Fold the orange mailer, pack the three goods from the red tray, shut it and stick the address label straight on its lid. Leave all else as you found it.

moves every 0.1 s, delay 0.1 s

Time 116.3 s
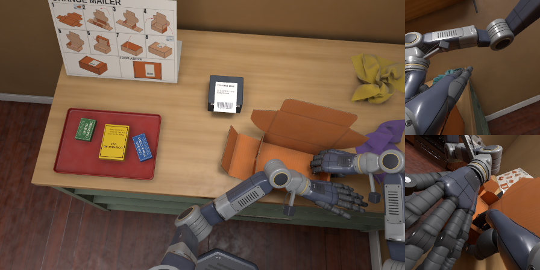C570 R599760311495600501404495527032t515523624i521571625m504570625r487570621l472572609e630725232 L598757279539584462410543503029t555396574i527356597m504346602r482355597l460378586e492756269

hold
hold
hold
hold
R499500498
L499501500
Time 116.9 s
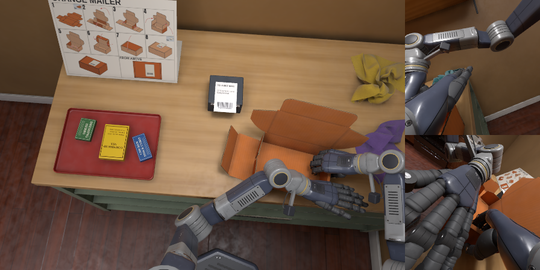C570 R599760310495600501404495527032t515523624i521571625m504570625r487570621l472572609e629725231 L598756279539584462410543503029t555396574i527356597m504346602r482355597l460377585e492756269

hold
hold
hold
R499485499 L494488500501493500500e493501501
R499471499 L487477501502489500500
R499466499 L471479506506495501500
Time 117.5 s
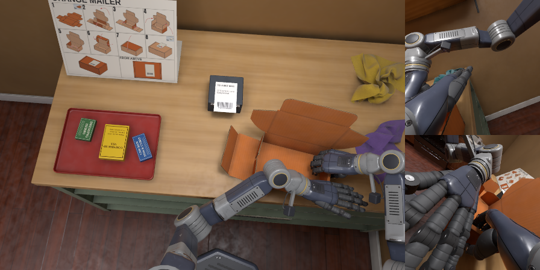C570 R599757310495600501404495527032t515523624i521571625m504570625r487570621l472572609e630724232 L598755279540584464410543499029t555396574i527356597m504346602r482355597l460377585e491756269

R498468498 L457487512509502503500
R498473497499501502500 L452491517510505503500
R497480494499503506500 L452492519509505502500
R497488490498505509500 L454491523508502500500
R497495486498507512500 L457489528507500498500
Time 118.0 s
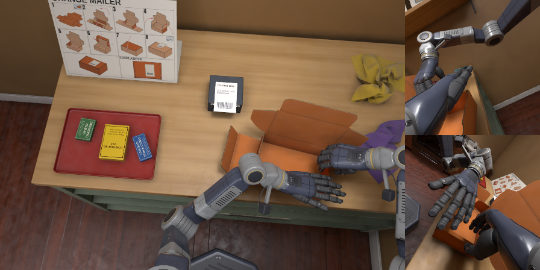C570 R599742309491600501405491529032t515523624i521571625m504570625r487570621l472572609e631718233 L576747287538590477408540505029t555396574i527356597m504346602r482355597l460377585e481758269

R496497485498508514500e505517483 L459488532506499496500
R496499486497507513500 L460487533506498495500
R497500491498504508500 L460488534506498495500
R498500497 L460488534505498495500e483493507
L460487533504498494500
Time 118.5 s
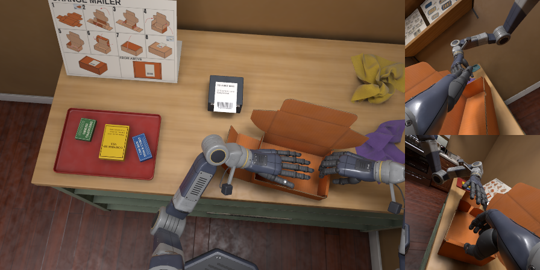C570 R596740302470595499413473541032t515523624i521571625m504570625r487570621l472572609e633727224 L554741305546588490412546507029t555396574i527356597m504346602r482355597l460377585e472757269

L460486532503498493500
L460485531501498492500
L459484531500499490500
L458484530500499489500
L461485528499499490500
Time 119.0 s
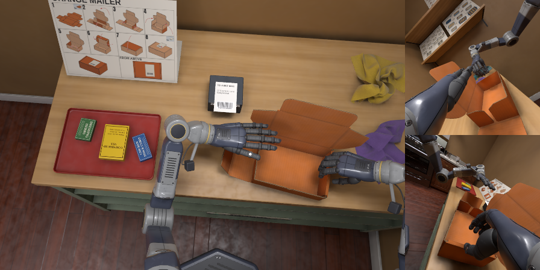C570 R596740302469595499413473541032t515523624i521571625m504570625r487570621l472572609e633727225 L532732324559580495420559507029t555396574i527356597m504346602r482355597l460377585e464753273

L477491516
L493497504500500499500
hold
hold
hold
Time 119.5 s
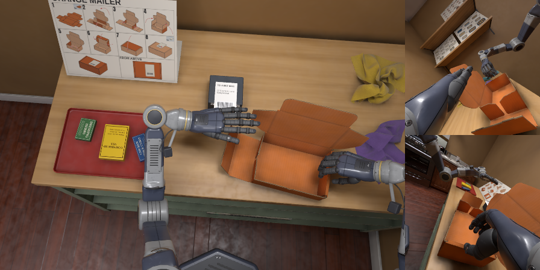C570 R596740303470595499413473541032t515523624i521571625m504570625r487570621l472572609e633727225 L521728332567574495426567506029t555396574i527356597m504346602r482355597l460377585e462749276

hold
L501500499
hold
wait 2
L500499499
Rt515506500i500512501m500505502r500501501
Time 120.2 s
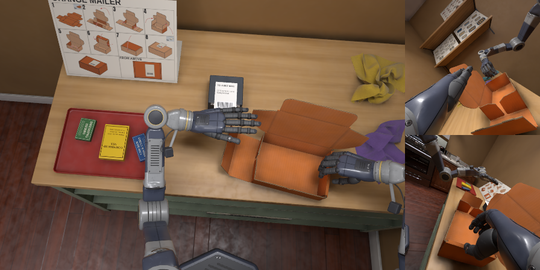C570 R596740303470595499413473541032t515523624i521571625m504570625r487570621l472572609e633727225 L522728332566575495426567506029t555396574i527356597m504346602r482355597l460377585e462749276

Rt539524493i502531498m500523504r499513502l499505500
Rt550544478i504553486m500557496r497539499l494519497
Rt535558462i505556474m500570479r496557487l491534489
Rt501559456i503535478r497551480l491537482
Rt487539470i502516486m500525481l494529481
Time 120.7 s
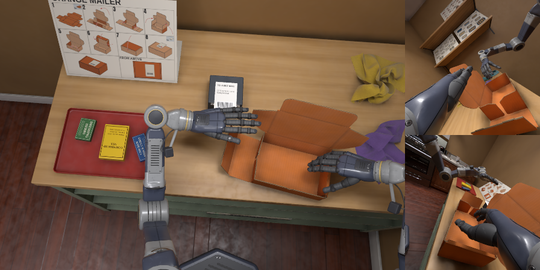C570 R596740303470595499413473541046t570565604i525625613m504627623r485610621l467593606e633727225 L522728332566575495426567506029t555396574i527356597m504346602r482355597l460377585e462749276

Rt487516488i501507493m500510491r499511491l497515488
Rt493504498m500505495r499508492l499507493
Rt497501500i500502498r499506493
Lt510508504i499505505m500502502
Rm501500500 Lt523533520i498512512m500510509r501506506l500501501
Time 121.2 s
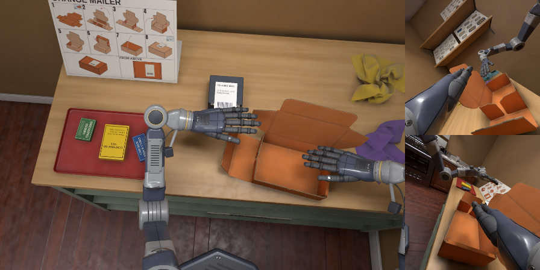C570 R596740303470595499413473541029t556603575i527643597m504652604r482643599l461622586e633727225 L522728332566575495426567506029t555396574i527356597m504346602r482355597l460377585e462749276

Rm501500500 Lt514562538i496527522m500529519r503514513l503505506
Lt480584544i496527519m500534518r504527519l507509510
Rm500500499 Lt442584529m500529511r504526516l510515514
Rm500500499 Lt450551512i498513506m500517505r502520510l507511509
Rm499500500 Lt467527499m500511502r501512505
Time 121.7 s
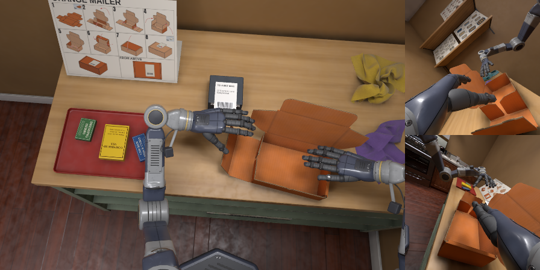C570 R596740303470595499413473541028t556604575i527643597m505649607r482644597l461623585e633727225 L522728332566575495426567506084t549484625i522387621m504383623r486381617l468387596e462749276

Rm500505493 Lt487511497l502504503
hold
Lr500501500
hold
hold
